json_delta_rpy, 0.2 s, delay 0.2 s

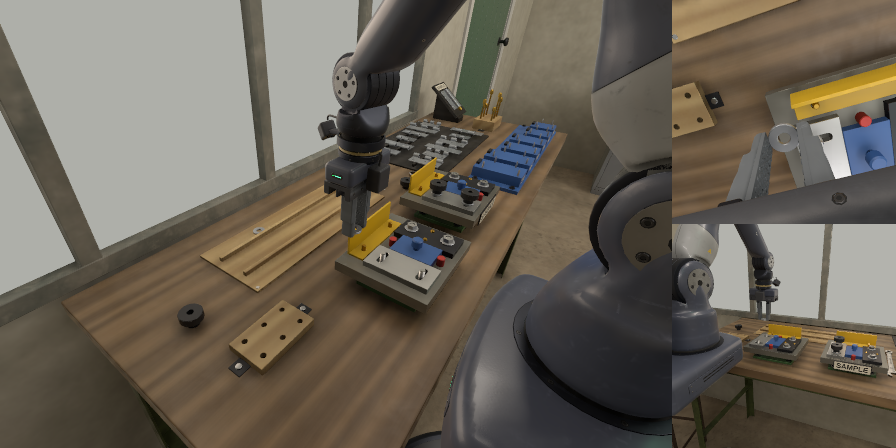R 404 -61 129, 1 1 -100, -2 -100 -1, 26. Base. Camera 157 352 438, 48 -69 -54, -81 -58 2

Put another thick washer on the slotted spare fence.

{"arm": {"position": {"x": -42.0, "y": -9.7, "z": -6.4}, "grip": 0.01}}
